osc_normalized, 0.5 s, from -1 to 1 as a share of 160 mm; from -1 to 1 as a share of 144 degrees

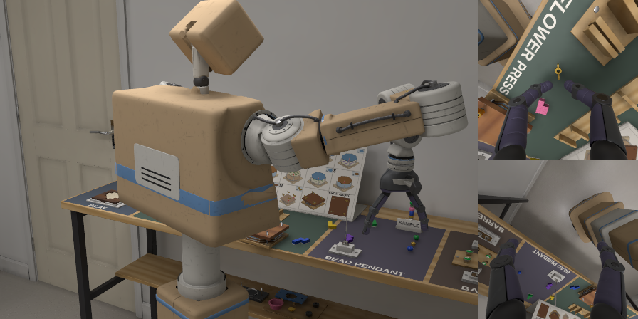R 319 -361 212, 0 0 -100, -84 54 0, 126, tips 0 -75 146, 0 74 147. L 345 340 47, 1 0 -100, 47 88 0, 18, tips 0 18 145, 0 -17 146. Base. Camera -726 -992 692, 63 73 -26, 75 -66 -1

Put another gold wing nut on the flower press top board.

[0.000, 0.000, 0.000, 0.000, 0.000, 0.000, -1.00, 0.000, 0.000, 0.000, 0.000, 0.000, 0.000, 0.005, 0.007, -0.144, 0.000, 0.000, 0.000, 0.71, 0.000, 0.000, 0.000, 0.000, 0.000, 0.000, 0.000, 0.000, 0.000]
